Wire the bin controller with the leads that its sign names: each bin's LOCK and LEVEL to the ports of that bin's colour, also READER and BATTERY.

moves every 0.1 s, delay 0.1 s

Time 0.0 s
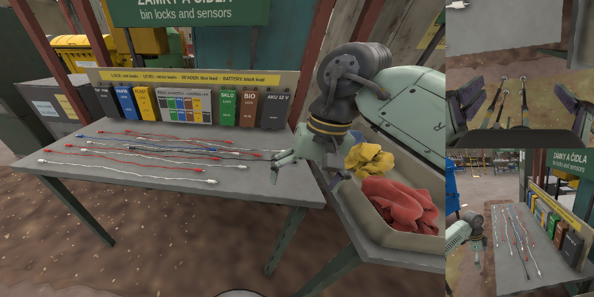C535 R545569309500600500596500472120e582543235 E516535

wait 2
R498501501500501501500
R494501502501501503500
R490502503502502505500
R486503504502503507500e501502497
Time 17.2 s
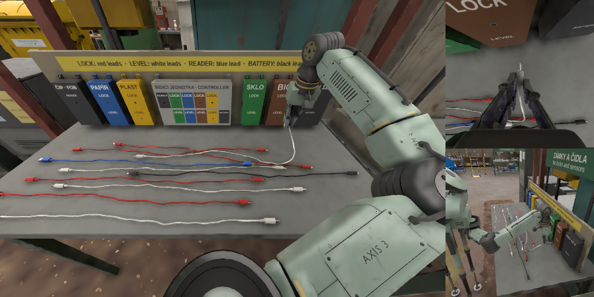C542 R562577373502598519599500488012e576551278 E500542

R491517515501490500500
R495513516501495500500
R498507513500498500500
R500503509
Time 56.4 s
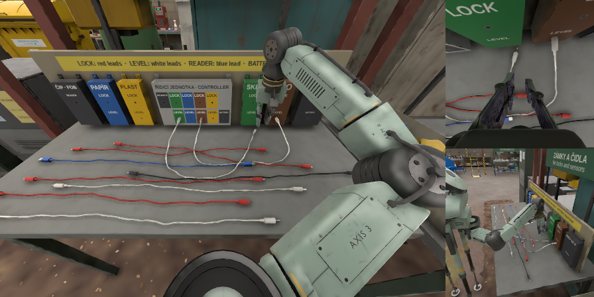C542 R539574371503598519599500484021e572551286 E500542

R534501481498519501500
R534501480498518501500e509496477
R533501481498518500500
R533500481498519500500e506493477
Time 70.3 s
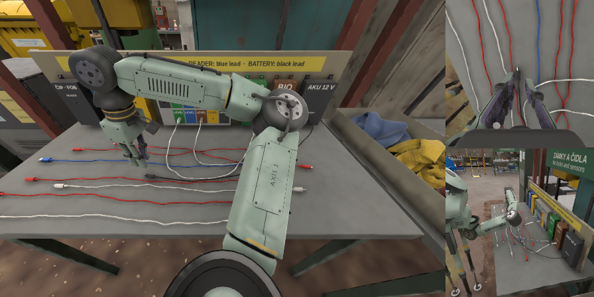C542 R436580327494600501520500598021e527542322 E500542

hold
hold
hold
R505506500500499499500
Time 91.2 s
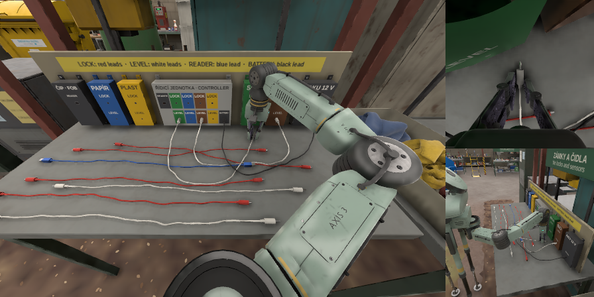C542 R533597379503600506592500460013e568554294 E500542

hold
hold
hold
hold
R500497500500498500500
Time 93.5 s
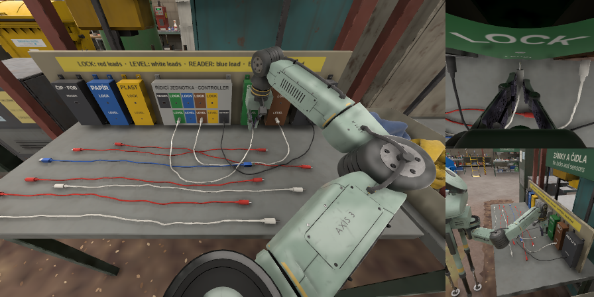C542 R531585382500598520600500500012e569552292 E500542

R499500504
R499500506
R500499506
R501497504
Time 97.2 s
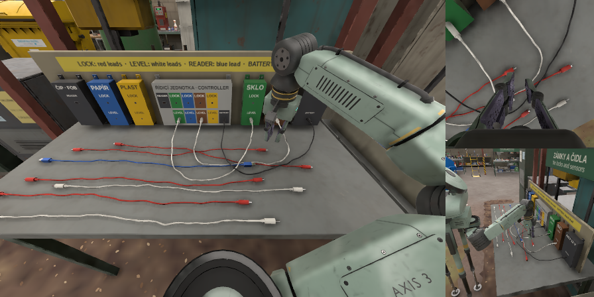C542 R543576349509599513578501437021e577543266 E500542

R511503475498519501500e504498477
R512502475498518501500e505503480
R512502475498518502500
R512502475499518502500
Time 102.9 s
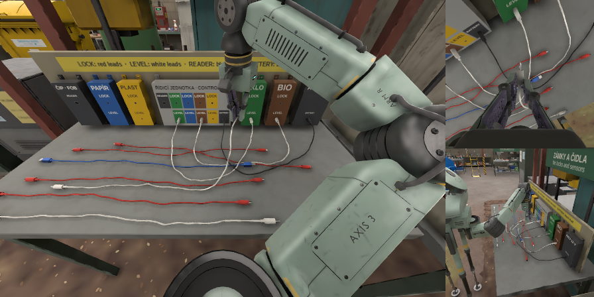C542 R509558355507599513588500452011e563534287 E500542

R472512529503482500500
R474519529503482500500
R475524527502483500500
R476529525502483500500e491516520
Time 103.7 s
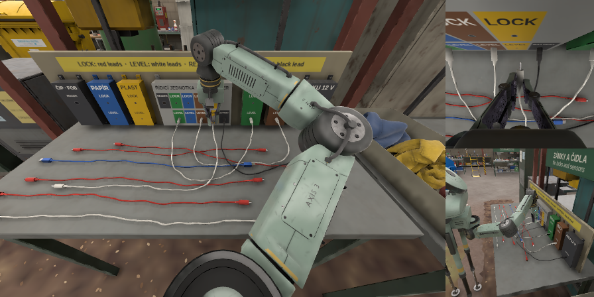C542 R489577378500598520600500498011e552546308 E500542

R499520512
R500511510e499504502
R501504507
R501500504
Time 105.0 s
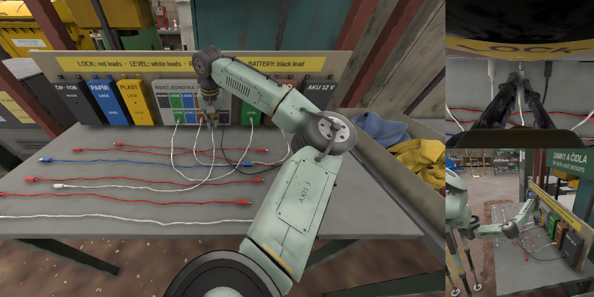C542 R488585384500598521600500500012e551550311 E500542

R500500506
R500497505
R500494503
R500494503
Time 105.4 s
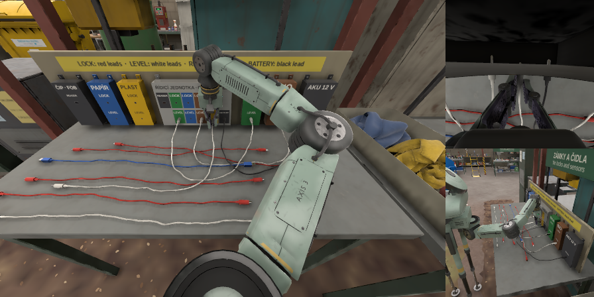C542 R488585386500598519600500500012e550551312 E500542

R500497504
R500499508
R500500511
R500500511
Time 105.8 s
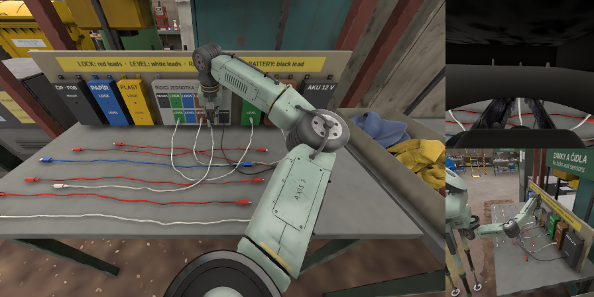C542 R488584387500598519600500500012e548550314 E500542

R500500511
hold
R500500508503500501500
hold
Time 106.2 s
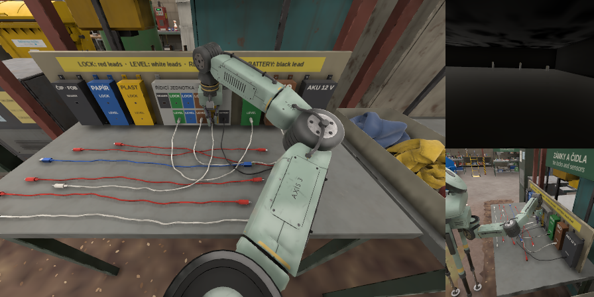C542 R488584389500598518600500500012e547551315 E500542

hold
hold
R500500503
R500501500503500500510
R500500499502500500509
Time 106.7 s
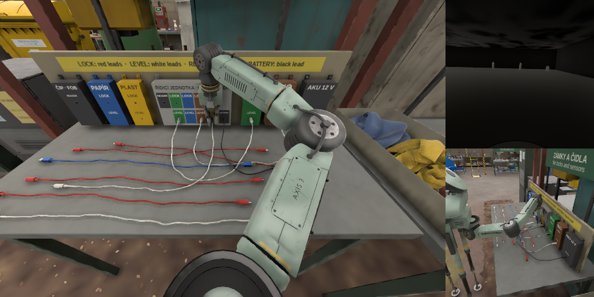C542 R488584388500598520600500500012e547551314 E500542

R500500499
hold
R500500499
R500496498e501495497
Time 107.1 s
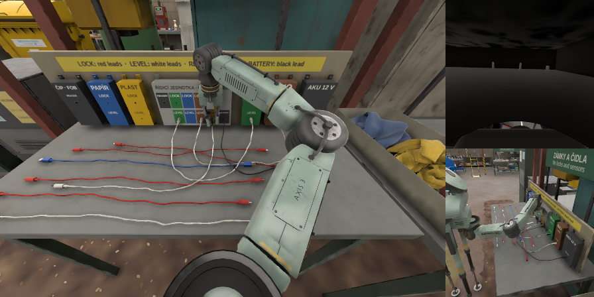C542 R488584388500598521600500500021e548551314 E500542

R500492494
R499486485500499500500
R496482475500498500500
R486482469499495500500
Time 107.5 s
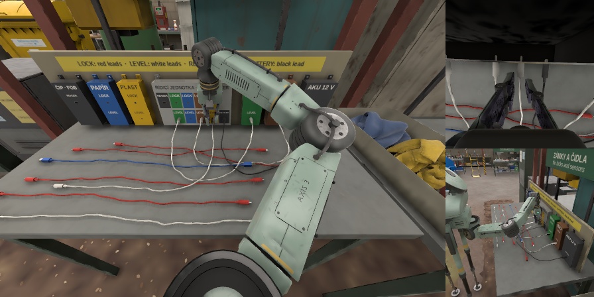C542 R487579383499598521600500501021e549548312 E500542

R474488468499491500500e497491498
R463495471498486500500e490493504
R455499474498483500500e483497511
R451500475498482500500e478499515
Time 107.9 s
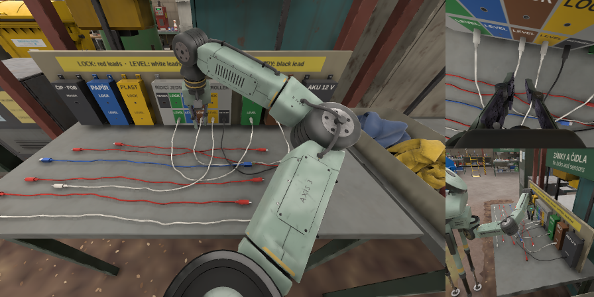C542 R474575370496598519598500518021e549545311 E500542

R452500476498482499500e476499516
R451501476498482499500e473499516
R450502475498482500500e470499516
R451503475499482500500e469500515
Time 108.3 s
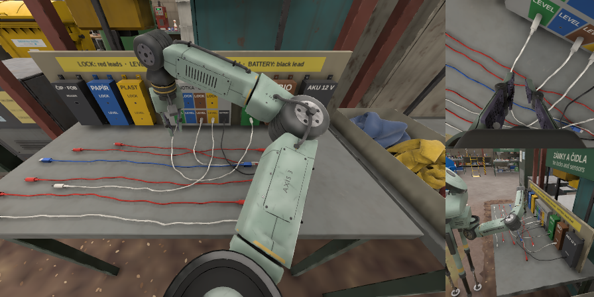C542 R452575360493599515590500544021e538544318 E500542

R452502476499482500500e467500514
R452502476498482499500e464500513
R452503476498482499500e461500512
R452503476499483499500e461501510
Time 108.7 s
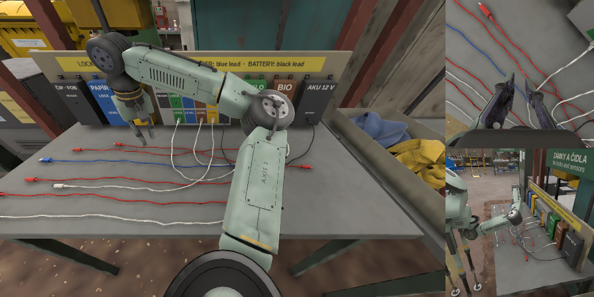C542 R431576349491599510574500567021e523544324 E500542

R452502476499482500500e459500508
R451502475499482500500e456501506
R452502475500482499500e455501503
R452502476500482499500e453501500
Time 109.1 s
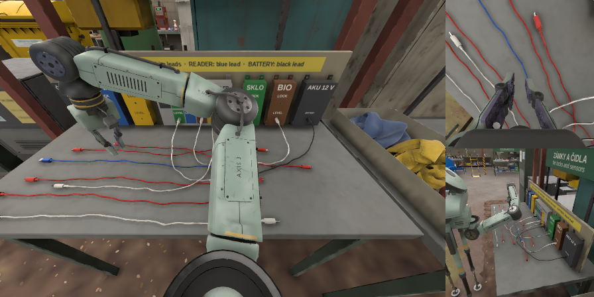C542 R409577339490599506554500584021e504544328 E500542

R453501476499483499500e453502498
R452501475499482499500e452502495
R452502476500482499500e452502491
R451502476500482499500e451502487
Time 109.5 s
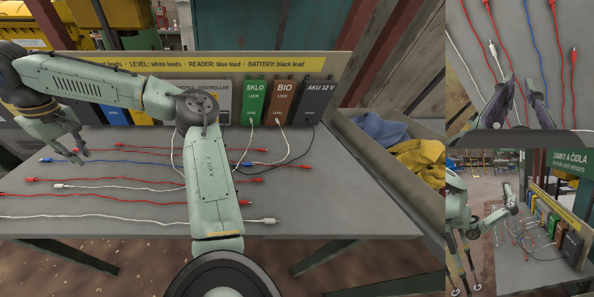C542 R388578328491600502529500596021e482544327 E500542

R453502476500483500500e452503485
R462503481500486500500e462504486
R471505485500489500500e471504488
R484505492501494500500
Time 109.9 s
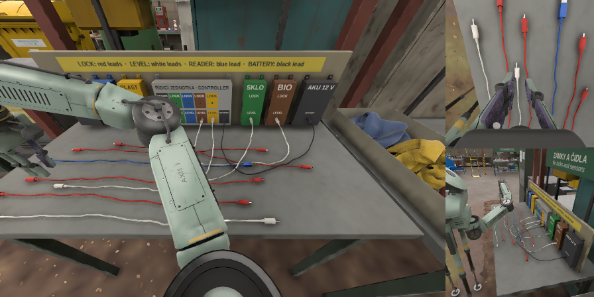C542 R369579319493600500505500600021e461546322 E500542

R494504497
hold
hold
hold
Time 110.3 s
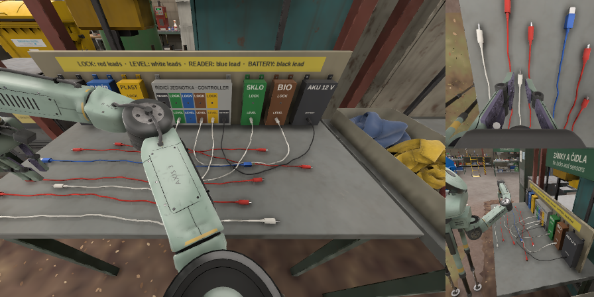C542 R366581318493600501502500600021e457546320 E500542

R504507500
R509514501499501500500
R513522501
R514526501500501500500
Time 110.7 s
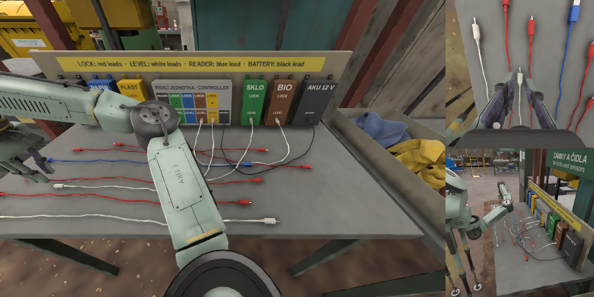C542 R369585318493600500503500600021e459548322 E500542

R511527500500502500500e514510510
R505523500
R502515500
R500508500
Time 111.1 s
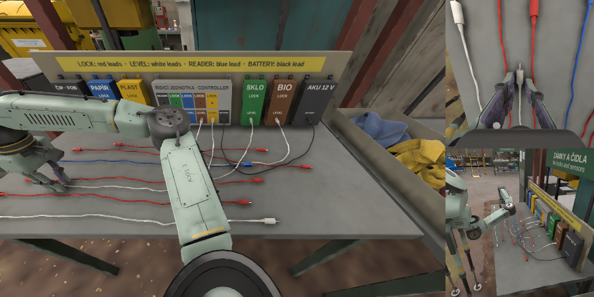C542 R373596318492600500505500600021e465553326 E500542

R500503500
hold
R500501500500500500479
hold
hold
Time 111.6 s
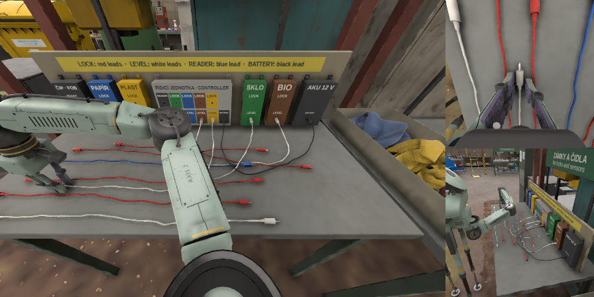C542 R373597318493600500505500600020e465554326 E500542

hold
hold
hold
hold
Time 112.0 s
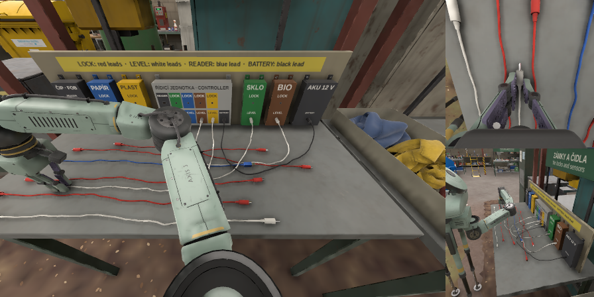C542 R373597318493600500505500600012e465554326 E500542

hold
R501496500
R502489500500501500500
R505477501500504500500
R508468503500508500500e505481495
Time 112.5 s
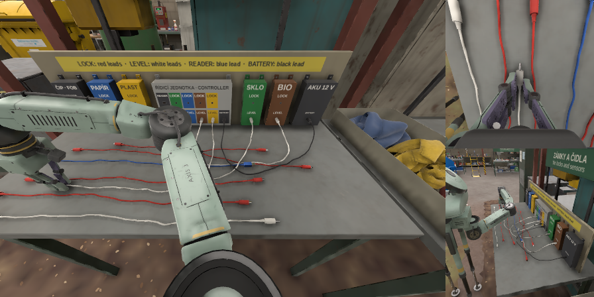C542 R373595318492600500505500600011e466553326 E500542

R510463508500512500500e507477494
R511463513500516501500
R511465518500518501500
R511468522500519501500
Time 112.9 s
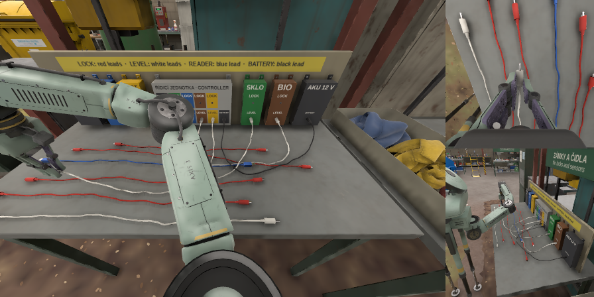C542 R377580321492600501523500597011e469545324 E500542

R511469522501519501500
R511470522501518502500e508482494
R512472524501518502500
R513475527501519501500
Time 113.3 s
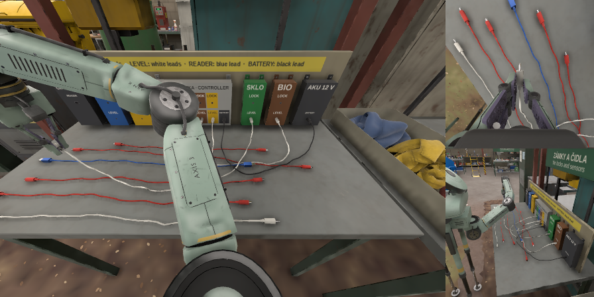C542 R382566331490599504549501587011e472538322 E500542

R514480529502519501500
R515485531502518501500
R517491533502518501500e509493499
R517497534501518501500e511495499
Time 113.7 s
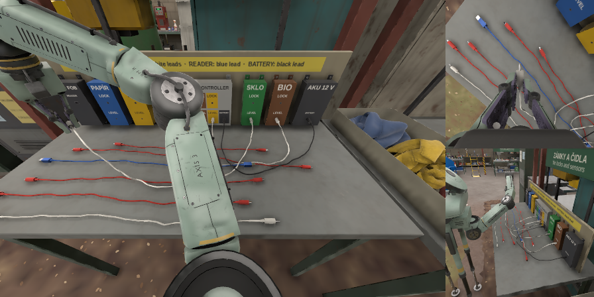C542 R389556343490599509572500570011e475534320 E500542

R517502534502519501500
R517507534502519501500
R516513533502518501500
R515518531502518501500
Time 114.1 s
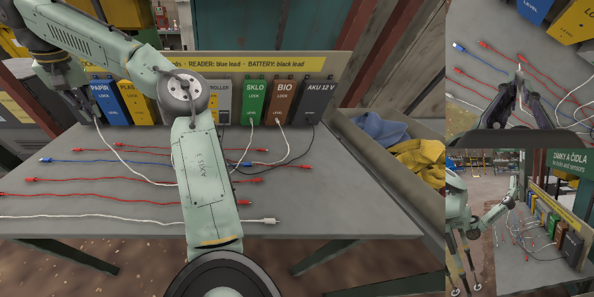C542 R397557358492599514588500547011e479533321 E500542

R514522528502518500500
R514526526502519500500e509507506
R512527524502518500500
R511528523502516500500
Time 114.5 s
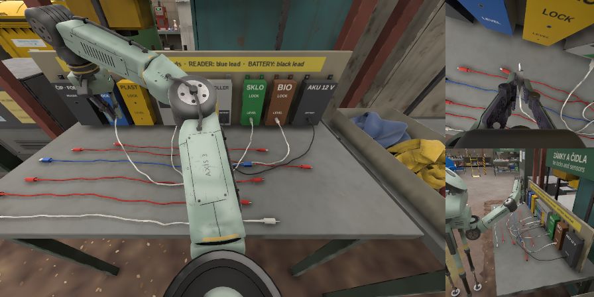C542 R403566371496598518598500521011e483537324 E500542

R509529521501512501500
R506529519501508501500
R503525515501504500500
R501521512e499507503
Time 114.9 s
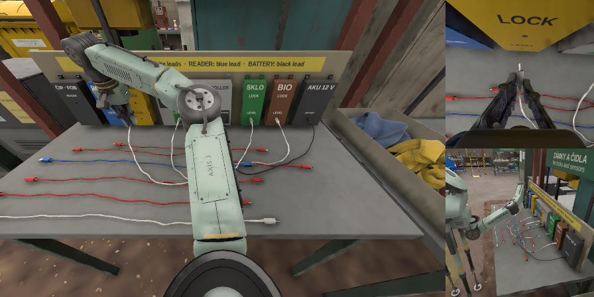C542 R407579380499598520600501501011e485542327 E500542

R499512509
R500504508
R500501505
hold
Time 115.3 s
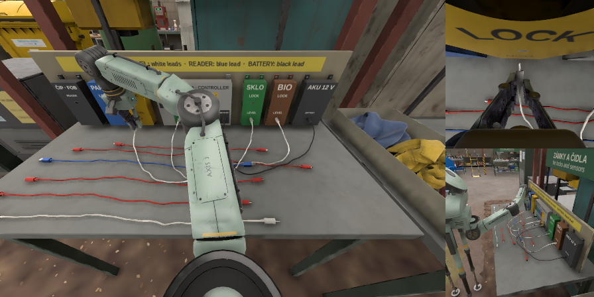C542 R408585385500598520600500500011e484545328 E500542

hold
R500499500
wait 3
R500499501
R501499502
